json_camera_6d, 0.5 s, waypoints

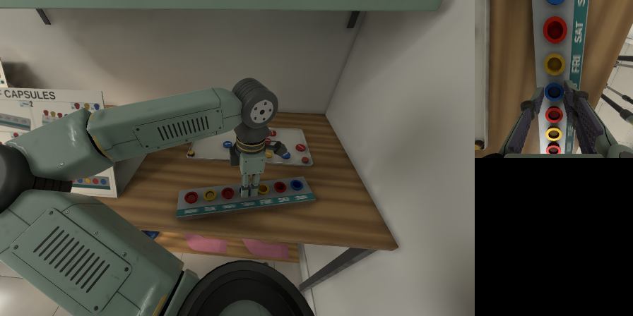R 29 76 478, 0 71 70, 14 69 -71, 34. Base. Head 6 45. Camera 1247, 0 -71 -70
{"arm": {"position": [0.029, 0.076, 0.478], "rotation": [0.990, -0.102, 0.100, 0.142, 0.694, -0.705], "gripper": 0.034}, "base": [0.000, 0.000, 0.000], "head": [0.105, 0.777]}

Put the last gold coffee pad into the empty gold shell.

{"arm": {"position": [-0.035, 0.025, 0.509], "rotation": [0.792, -0.429, 0.434, 0.610, 0.555, -0.565], "gripper": 0.034}, "base": [0.000, 0.000, 0.000], "head": [0.106, 0.776]}
